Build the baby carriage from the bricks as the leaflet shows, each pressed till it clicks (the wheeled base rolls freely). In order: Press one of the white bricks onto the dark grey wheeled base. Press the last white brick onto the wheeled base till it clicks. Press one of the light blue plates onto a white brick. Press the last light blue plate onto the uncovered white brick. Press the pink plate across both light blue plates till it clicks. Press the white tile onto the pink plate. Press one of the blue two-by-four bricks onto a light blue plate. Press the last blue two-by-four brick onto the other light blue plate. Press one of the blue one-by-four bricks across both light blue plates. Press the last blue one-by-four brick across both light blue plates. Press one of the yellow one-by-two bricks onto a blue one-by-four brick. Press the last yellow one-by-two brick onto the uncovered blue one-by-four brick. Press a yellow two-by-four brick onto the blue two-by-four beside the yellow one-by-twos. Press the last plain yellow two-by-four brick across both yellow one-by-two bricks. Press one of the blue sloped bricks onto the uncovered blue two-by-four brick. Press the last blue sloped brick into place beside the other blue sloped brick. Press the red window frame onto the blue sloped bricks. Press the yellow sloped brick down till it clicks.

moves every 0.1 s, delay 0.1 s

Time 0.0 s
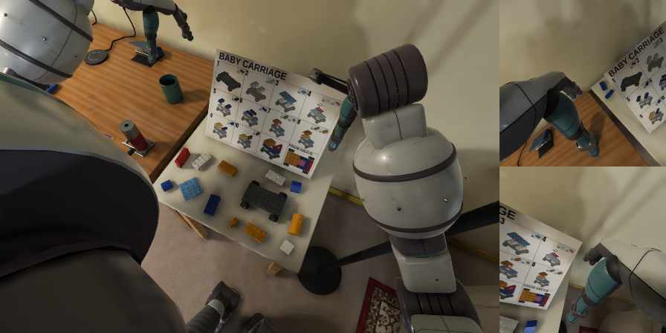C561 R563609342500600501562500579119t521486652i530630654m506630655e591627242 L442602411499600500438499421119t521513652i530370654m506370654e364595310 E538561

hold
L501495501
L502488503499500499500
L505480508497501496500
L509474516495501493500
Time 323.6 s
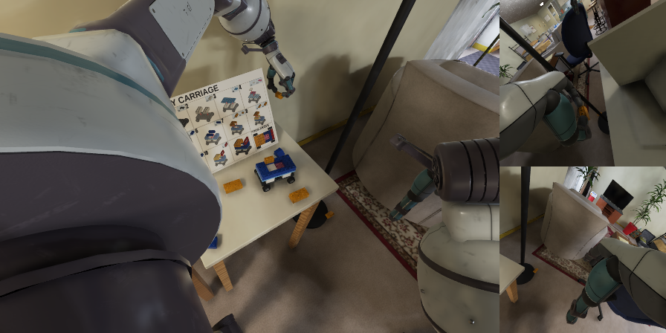C553 R597611312500600501585500552119t521486652i530630654m506630655e589629209 L535644451504600498426505567014t524466634i526420636m509444578e476534389 E558553

L512493473499520500500
L510494471499519501500
L508494470500519501500
L506494469500519500500
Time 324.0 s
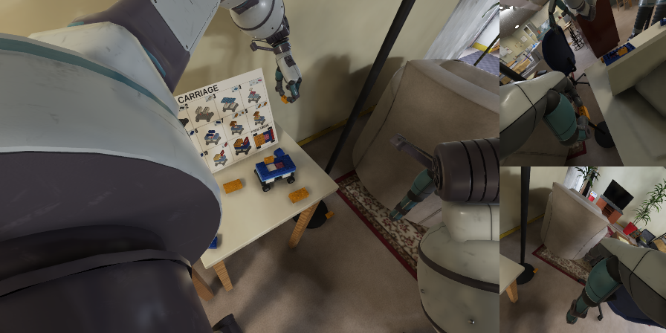C553 R597612312500600500585500552119t521486652i530630654m506630655e588629209 L539641439503600496447505585014t524466634i526420636m509444578e480528388 E558553

L505495469499520500500
L504496469499520501500
L503497469499519501500
L502497469500519500500
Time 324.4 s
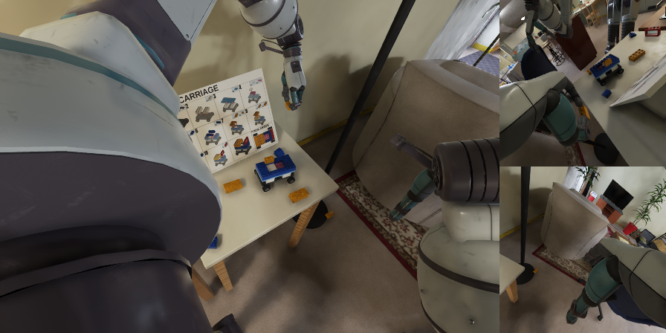C553 R597611312500600501585500552119t521486652i530630654m506630655e588629209 L541639427502600496474505596014t524466634i526420636m509444578e483521386 E558553

L500498469500519500500
L498498468499519501500t501493497
L497499469499519501500
L497499469499520501500
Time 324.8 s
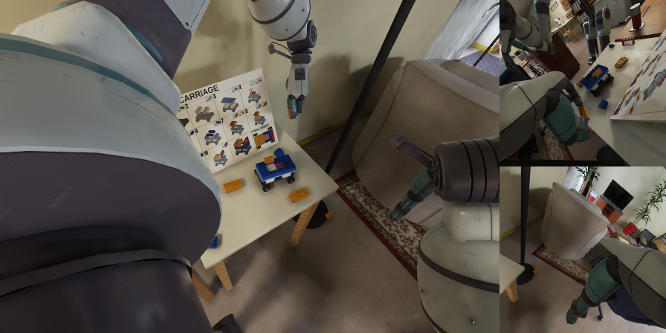C553 R597611312500600501585500552119t521486652i530630654m506630655e588629209 L540638413501600495501505600014t525466634i526420636m509444578e485513385 E558553

L495499469500520501500e504486496
L494500469500519500500
L493500469499519500500
L492502469499519501500
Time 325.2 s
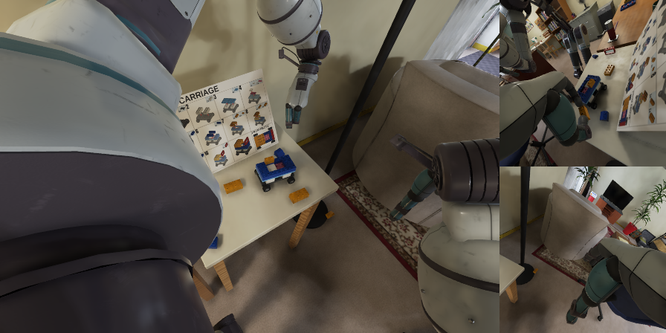C553 R597612312500600501585500552119t521486652i530630654m506630655e589629209 L539639401500600495529505596014t525466634i526420636m509444578e487508383 E558553

L492501470500519501500e502492498
L492502470500519501500e496495499
L490503471500519500500e497497500
L490503471499519500500e493499501
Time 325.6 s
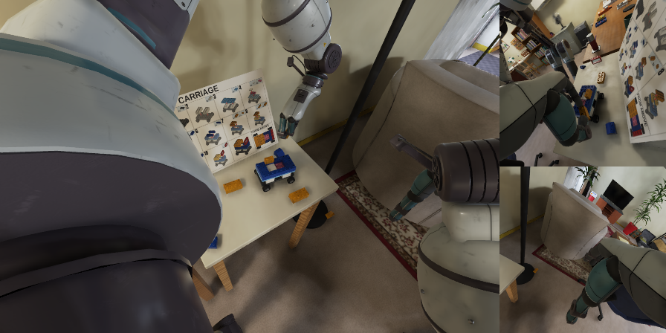C553 R597612312500600501585500552119t521486652i530630654m506630655e588629208 L534639388498600496555505584014t525466634i526420636m509444578e487503382 E558553

L490502471500519501500e495500501
L489505471500519501500e504496498
L489505471500519500500e502498499
L489505471500519500500e499503501
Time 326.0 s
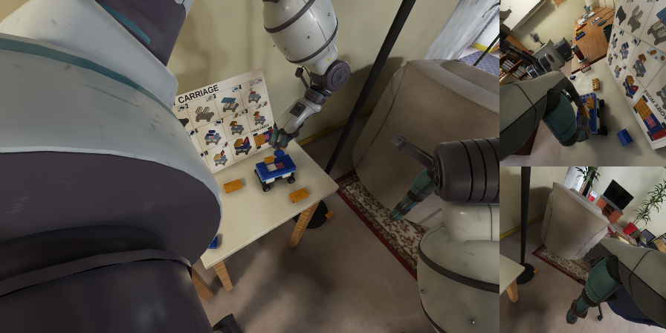C553 R597611312500600501585500552119t521486652i530630654m506630655e589629209 L530640376496600496576505565014t525466634i526420636m509444578e486502382 E558553

L487509471500519501500e502505501
L487510472500518501500e506504500
L487514471499516501500e503511503
L490517478499510500500e503514503
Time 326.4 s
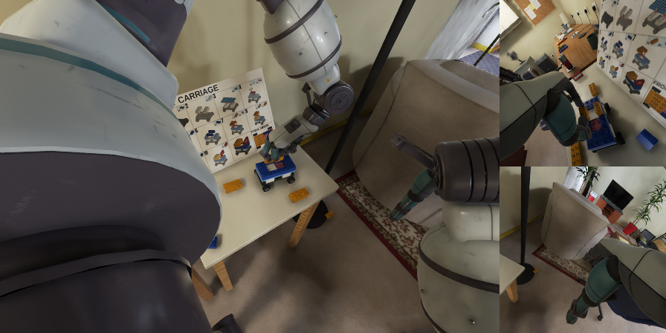C553 R597611311500600501585500552119t521486652i530630654m506630655e588629209 L524644364495600498590506542014t525466634i526420636m509444578e486503382 E558553

L494516488500505500500e505513502
L498511496e504506501
L500504499
hold
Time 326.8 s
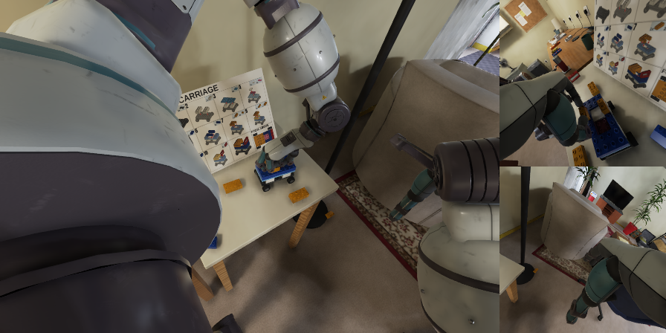C553 R597611312500600501585500552119t521486652i530630654m506630655e588629209 L522649359495600498593506536014t525466634i526420636m509444578e488508383 E558553

hold
L500501499
L500503499500501501500
L500504500
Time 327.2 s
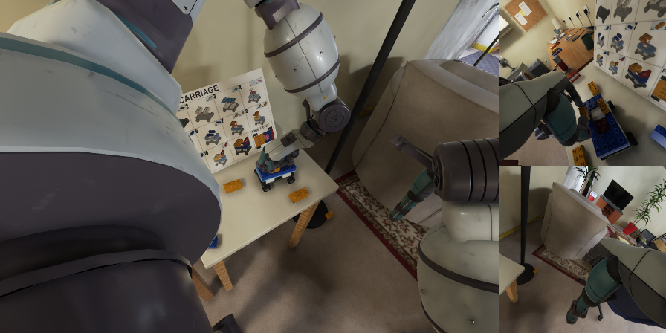C553 R597612312500600501585500552119t521486652i530630654m506630655e588629209 L522650359495600498593506536014t525466634i526420636m509444578e489508383 E558553

hold
L500501500
hold
hold
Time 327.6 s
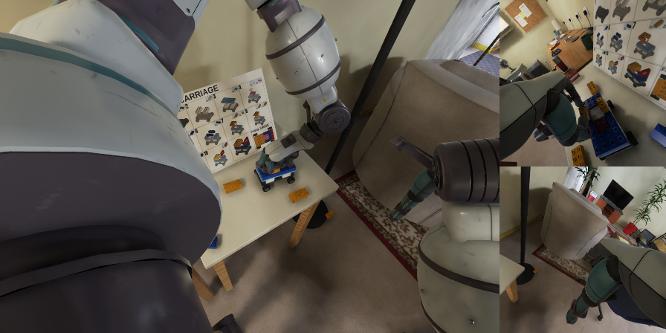C553 R597612312500600501585500552119t521486652i530630654m506630655e588629209 L522651359494600498593507535014t525466634i526420636m509444578e490509383 E558553

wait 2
L500500500501500500500
L501500500502501500500
L501501499
L500502500501500500500
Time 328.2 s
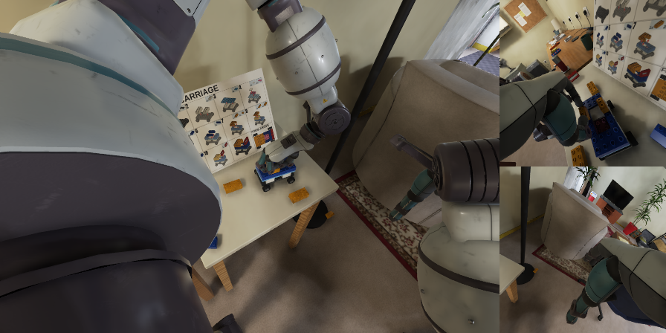C553 R597612312500600501585500552119t521486652i530630654m506630655e588629209 L522651359494600499594506534014t525466634i526420636m509444578e491508383 E558553

hold
L500501502
L500502501
hold
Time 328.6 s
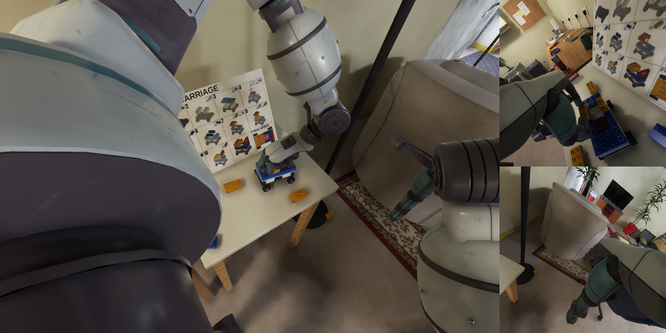C553 R597612312500600501585500552119t521486652i530630654m506630655e588629209 L522651359494600500594506535014t525466634i526420636m509444578e491508382 E558553

L500503500
L500505500
L500507500
L500507500
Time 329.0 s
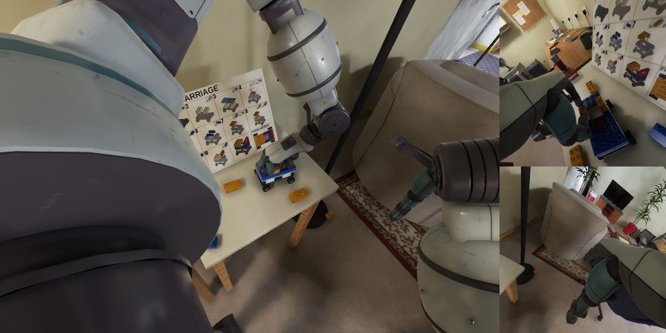C553 R597612312500600501585500552119t521486652i530630654m506630655e588629209 L522652359494600500594506535014t525466634i526420636m509444578e492509383 E558553

L500508500
L499508500
hold
hold
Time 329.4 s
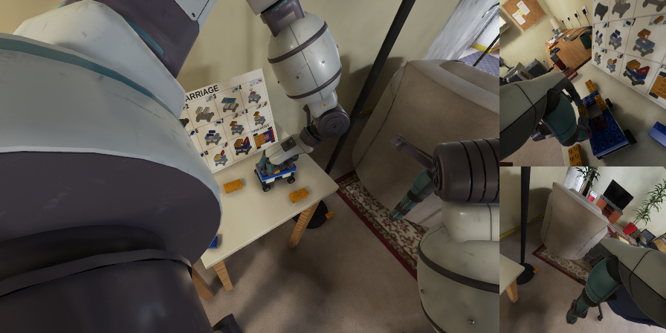C553 R597612312500600501585500552119t521486652i530630654m506630655e588629209 L523654359494600500594506535014t525466633i526419635m509444578e493510383 E558553

hold
L500504500
L500503500
L500502500
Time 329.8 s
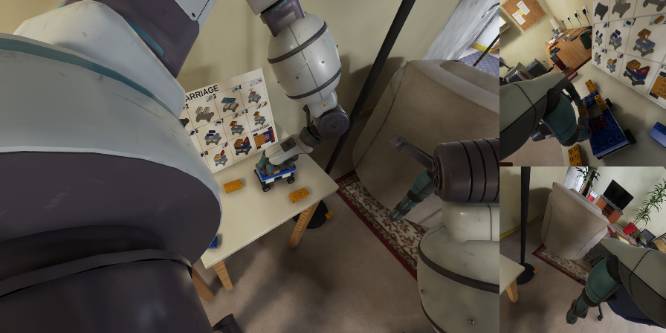C553 R597612312500600501585500552119t521486652i530630654m506630655e588629209 L523654359494600500594506535014t525466633i526419635m509444578e493510383 E558553

hold
L499501500
hold
hold
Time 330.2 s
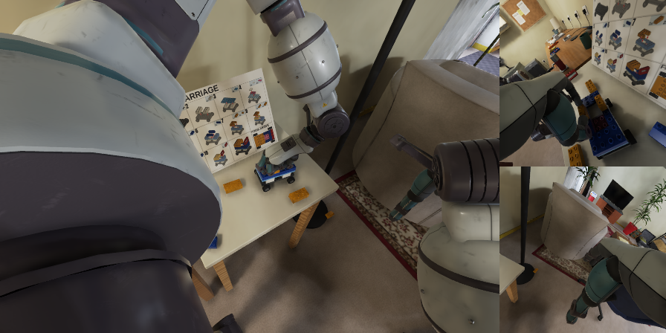C553 R597612312500600501585500552119t521486652i530630654m506630655e588629209 L522654359494600500594506535014t525466633i526419635m509444578e492510383 E558553

L500502500
Lt500495498i501506499
Lt500498499i500502499
Lt500501500i500499500
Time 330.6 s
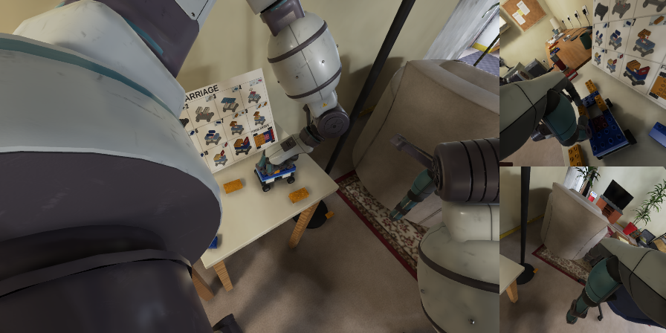C553 R597611312500600501585500552119t521486652i530630654m506630655e588629209 L522653359494600500594506535014t525466633i526420635m509444578e492510383 E558553

hold
Lt500502500i500499500
Li500499500
Lt500504501i499497500
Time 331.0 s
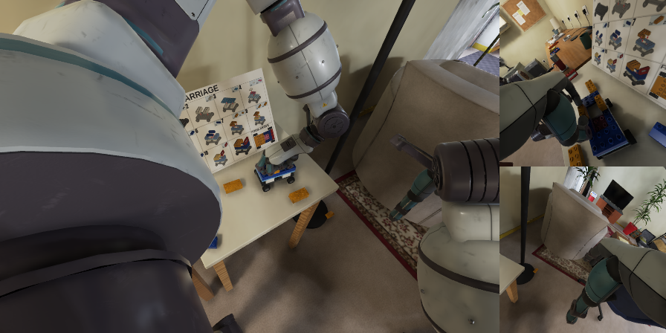C553 R597612312500600501585500552119t521486652i530630654m506630655e588629209 L522654359494600500594506535016t525467633i526418635m509444578e492510383 E558553

Lt500504500i499496500
Lm500500501
Lt500500499m500501506
L500499500t500499500m500500507
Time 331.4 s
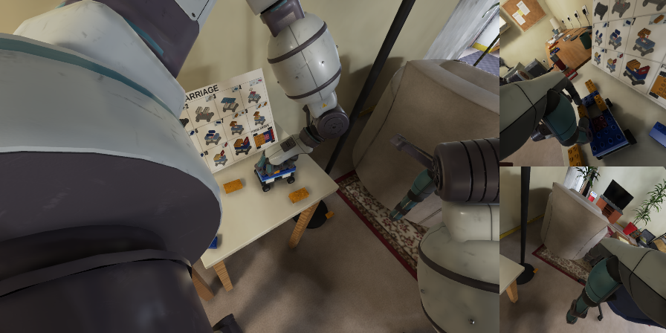C553 R597612312500600501585500552119t521486652i530630654m506630655e588629209 L522654359494600500594506535022t525471633i525414635m509444579e492510382 E558553

L500495500m500500507
L500490500m500500507
L500485500m499501506
L500482500t499499500m499501505
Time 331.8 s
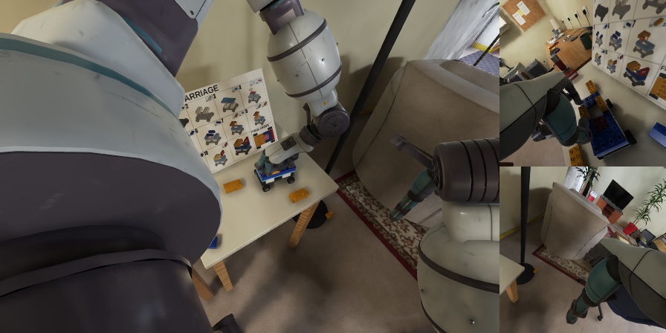C553 R597612312500600501585500552119t521486652i530630654m506630655e588629209 L522652359494600500594506535021t525470633i525414635m509445588e491509382 E558553

L500484500
L500488500
hold
L500498500
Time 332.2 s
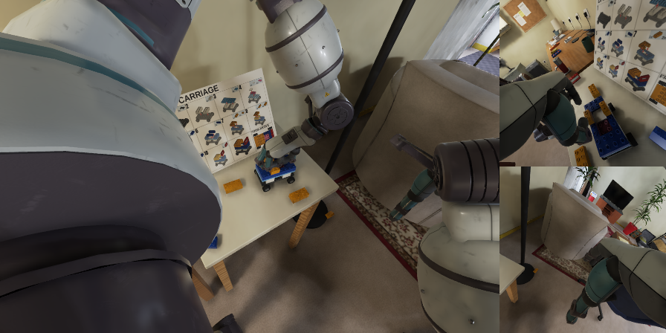C553 R597612312500600501585500552119t521486652i530630654m506630655e588629209 L522645359494600500594506535020t524470633i525414635m508446592e489504382 E558553

hold
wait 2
Lt501503504i499496506
Lt501514515i497482516
Lt502530520i497467518
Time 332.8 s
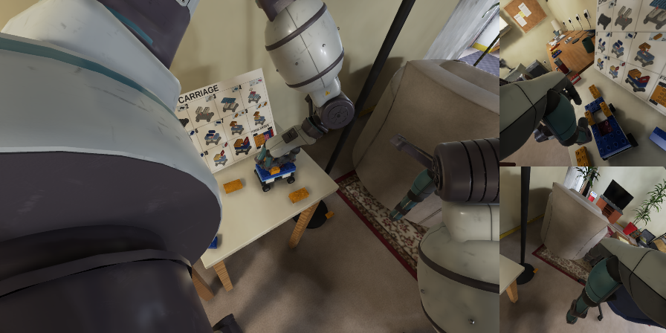C553 R597612312500600501585500552119t521486652i530630654m506630655e588629209 L522645359494600500594506535021t524470634i525412637m508446592e488504382 E558553

Lt500537513i498468510
Lt498529504i500477501
Lt496515498
Lt497505499
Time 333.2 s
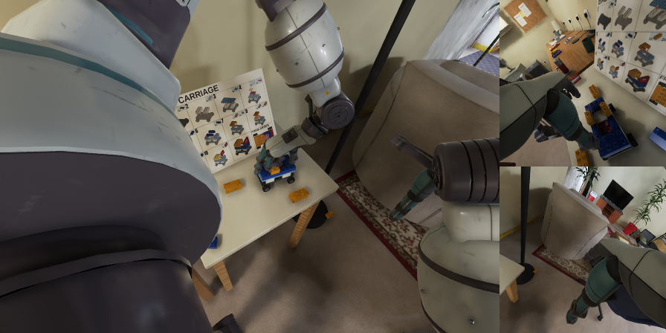C553 R597612312500600501585500552119t521486652i530630654m506630655e588629209 L522645359494600500594506535078t524509653i521374654m508446592e488504382 E558553

hold
hold
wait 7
L496495500t500493501i500509502
L490490499t500489501i500513502
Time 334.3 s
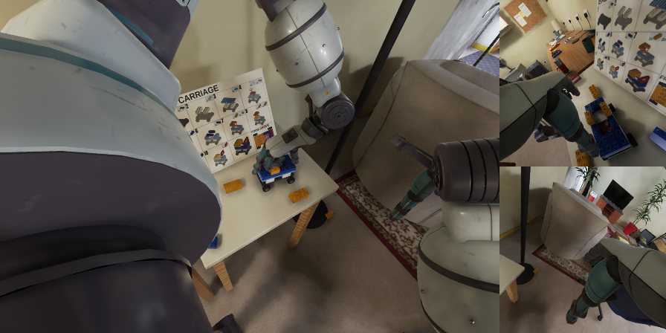C553 R597612312500600501585500552119t521486652i530630654m506630655e588629209 L522645359494600500594506534085t522514652i522371653m508446592e488504382 E558553

L478489497500499499500t500487501i500514501
L466492495500499498500t500489500i500511500
L457496495500498498500t500489500i500510500e452497505
L453501495500498498500t499494500i499505500
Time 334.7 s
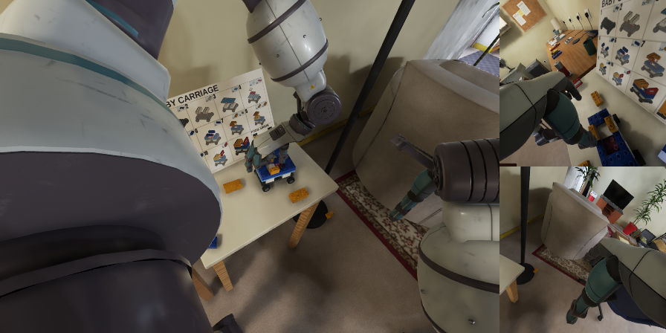C553 R597612312500600501585500552119t521486652i530630654m506630655e588629209 L512641358496600500593504535060t522498653i522388655m508446592e478500383 E558553

L452509494500498499500t500493500i500505500
L454515494500498499500t500497500
L461524495500498499500t500493500i500506500m501500498
L470532496500498499500t500498500i500501500m500500501
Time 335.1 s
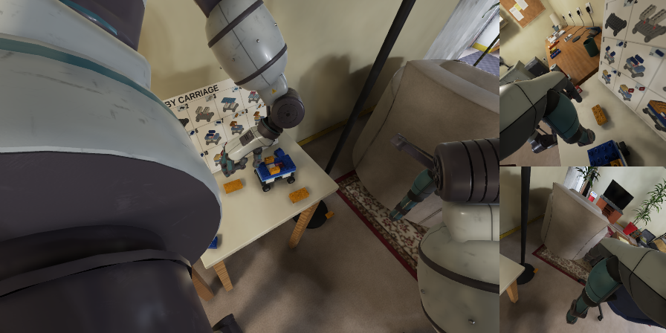C553 R597611312500600501585500552119t521486652i530630654m506630655e588629209 L492645355499600500592501539050t522491653i522395655m508446592e459502384 E558553

L482538498500499499500m500500501
L493539500
L499532501
L500522501
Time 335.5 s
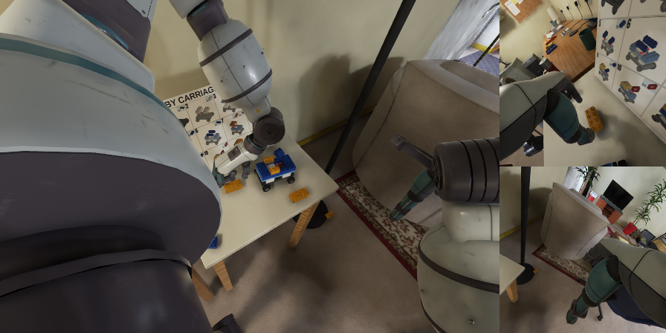C553 R597611312500600501585500552119t521486652i530630654m506630655e589629209 L486660354500600500592500540048t522489653i522395655m508446593e457511386 E558553

L500511499
hold
hold
hold
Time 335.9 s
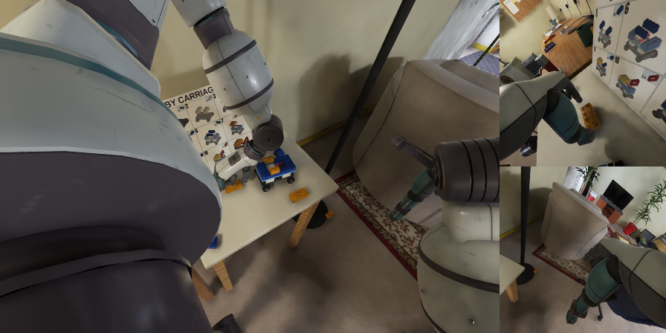C553 R597611312500600501585500552119t521486652i530630654m506630655e589629209 L486665354500600500592500540048t522489653i522395655m508446593e461515387 E558553

L501502502
L502504504
L501507503
L500510501
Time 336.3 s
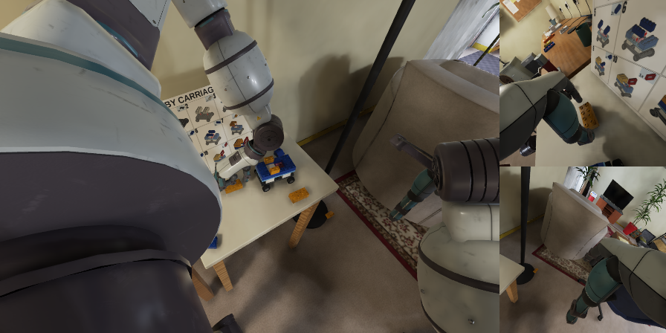C553 R597611312500600501585500552119t521486652i530630654m506630655e588629209 L486666355500600500592500540048t522489653i522395655m508446593e462516387 E558553

L500509500
L501506500501500500500
hold
hold
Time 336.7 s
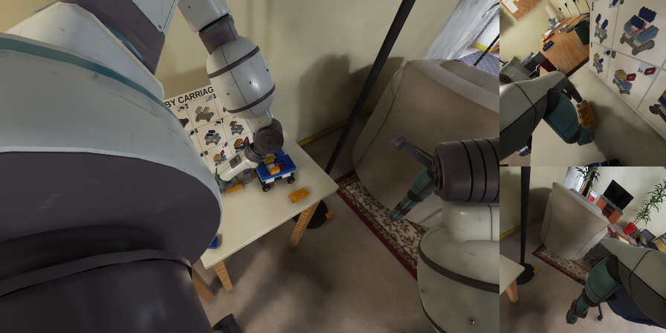C553 R597611312500600501585500552119t521486652i530630654m506630655e588629209 L486669355500600500592500540048t522489653i522395655m508446593e464518388 E558553

hold
L499500500t500496500i500504500
Lt500495500i500505500
Lt500495500i500505500
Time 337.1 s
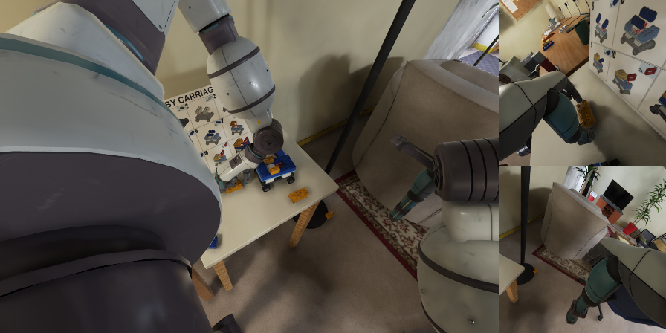C553 R597611312500600501585500552119t521486652i530630654m506630655e588629209 L486669355500600501592500540045t522487653i522397655m508446593e465518388 E558553

Lt500495500i500505500
Lt500496500i500505500
Lt500501500i499500500
Lt500491499i501509499m500500498
Lt501480497i502520497m500501496
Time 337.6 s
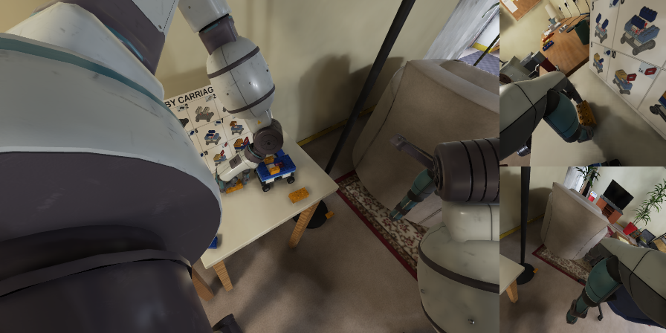C553 R597611312500600501585500552119t521486652i530630654m506630655e588629209 L486669355500600501592500540039t522484653i521402655m508446593e464518388 E558553

Lt502471495i504528495
Lm500500496
Lt502470494i504529494m501500496
Lm501500496
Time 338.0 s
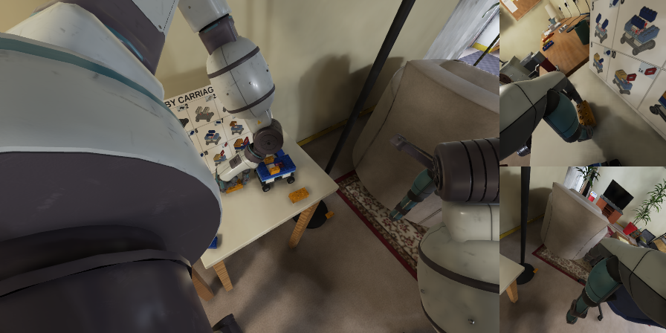C553 R597611312500600501585500552119t521486652i530630654m506630655e588629209 L486669355500600501592500540036t522482653i522404654m508446589e464518388 E558553

Lm500500496
hold
Lm500500496
L501496500500499500500
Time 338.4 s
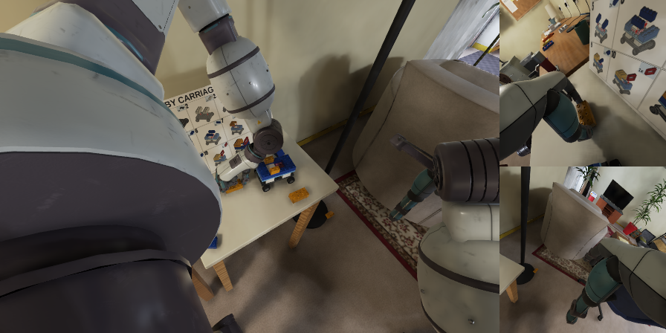C553 R597611312500600501585500552119t521486652i530630654m506630655e588629209 L486669355500600501592500540036t521481653i521404654m509446584e464518388 E558553

L501488500500497500500m500499497
L502482501500492500500
L504481501500486500500
L506483502500482500500m500499499
